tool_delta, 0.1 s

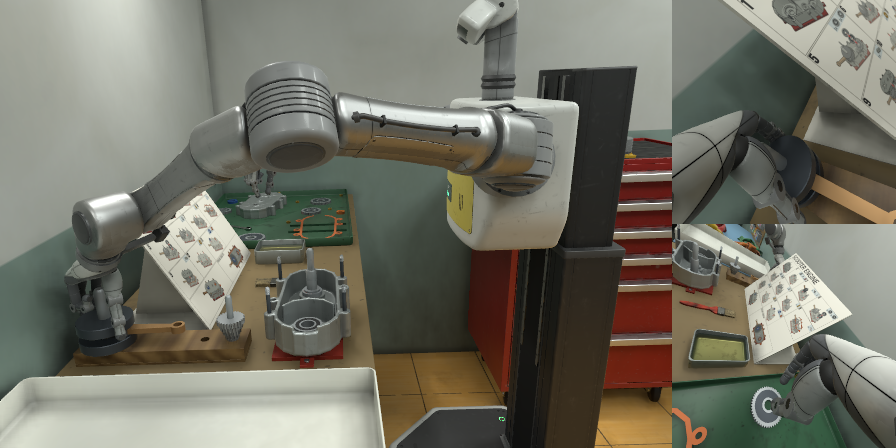R -226 308 1345, 0 100 0, -62 0 -78, 12, tips 15 31 134, 16 71 136, 7 47 80, -11 43 71. L -420 393 739, 1 100 0, 79 -1 -62, 104, tips 9 10 133, 26 -112 135, 6 -113 135, -11 -44 72. Base. Camera 1243, -1 30 96, 100 4 0

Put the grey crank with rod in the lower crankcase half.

R500500500500500500499t500500500i500500500m500500500r500500499 L499499507500500500500t500500500i500500500r500501500 B500500500
